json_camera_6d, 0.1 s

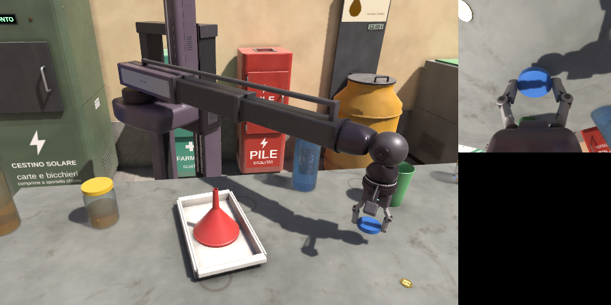R 330 169 726, 0 90 44, -87 -22 44, 51. Camera 520, 0 -90 -44
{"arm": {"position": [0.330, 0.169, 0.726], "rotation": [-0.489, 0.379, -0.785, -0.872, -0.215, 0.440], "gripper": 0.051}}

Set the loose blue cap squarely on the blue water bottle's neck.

{"arm": {"position": [0.330, 0.144, 0.714], "rotation": [-0.490, 0.379, -0.785, -0.872, -0.215, 0.440], "gripper": 0.042}}
